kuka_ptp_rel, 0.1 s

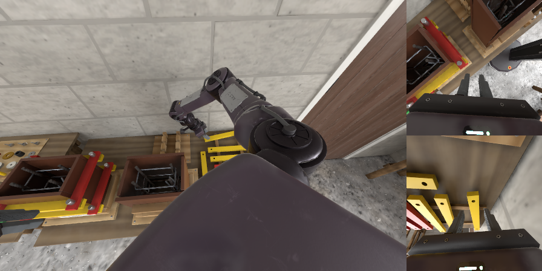R joints 79 41 -127 63 -75 -4 63, 420 -479 63, -31 -45 -84, 82 -57 0, 46. L joints 124 54 -119 111 -69 26 59, 460 191 353, 0 -26 -97, -100 -1 0, 21. Torso joints 787. Base. Camera 104 -58 757, 38 -46 -80, -77 -64 0

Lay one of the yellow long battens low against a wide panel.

R: PTP_REL {A1 -1.59, A2 -1.07, A3 0.04, A4 -2.06, A5 1.04, A6 0.31, A7 -0.41}
L: PTP_REL {A1 -0.01, A2 -0.04, A3 0.00, A4 -0.06, A5 0.00, A6 0.02, A7 -0.02}
